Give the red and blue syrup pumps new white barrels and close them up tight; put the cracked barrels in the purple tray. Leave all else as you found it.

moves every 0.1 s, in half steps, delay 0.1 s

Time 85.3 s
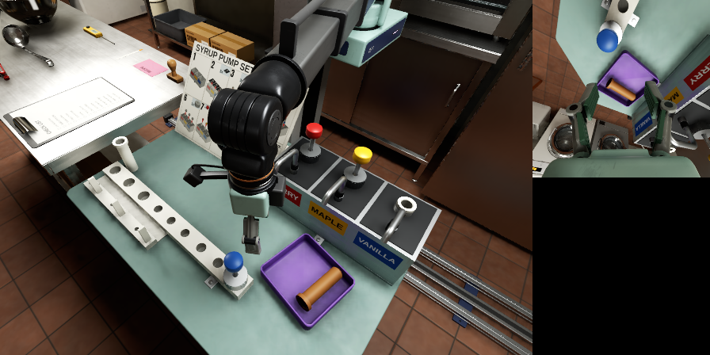C548 R492613315504600498511501599064e498559338

R458562488502484507500
R481536495
R494518499500498502500
hold
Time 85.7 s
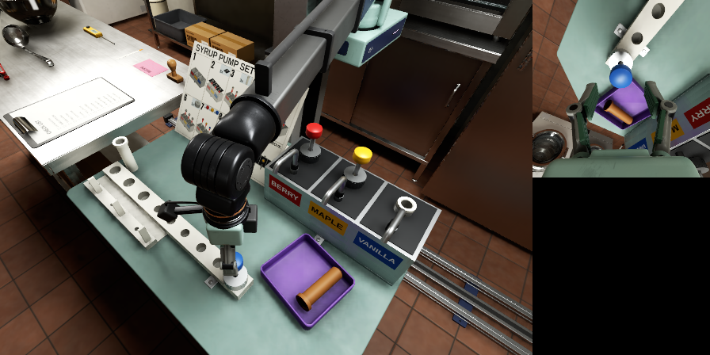C548 R484623312500600500501500600064e495566335

hold
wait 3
R502498499
hold
hold
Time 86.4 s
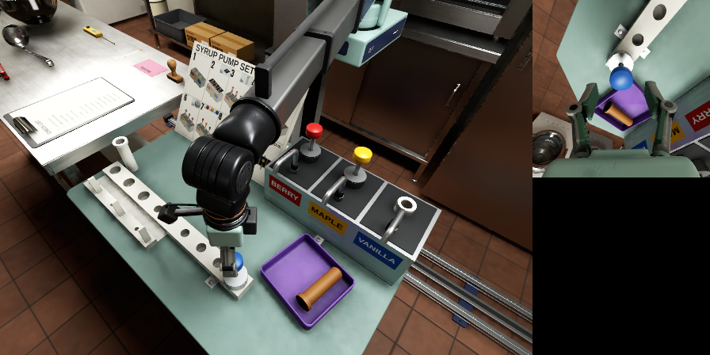C548 R484623312500600500501500600064e495566335

R500500500
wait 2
R500518500
R500538500
R500574500
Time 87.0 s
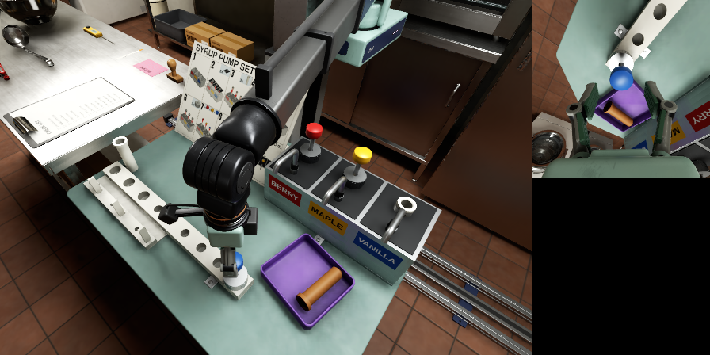C548 R484627312500600500501500600064e495568335

R500598500
R500610500
R500602500
R500578500
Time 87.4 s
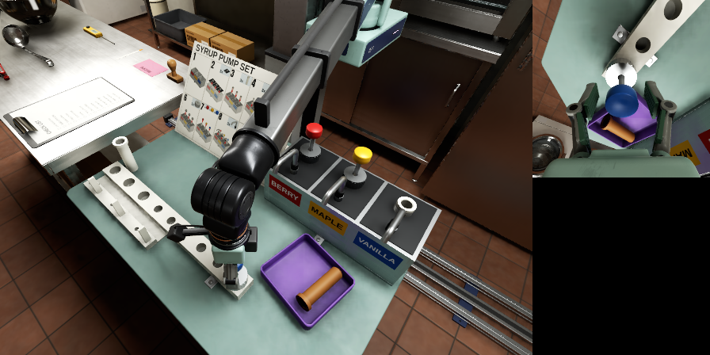C548 R484643312500600500501500600064e495583335

R500554500
R500528500
hold
hold
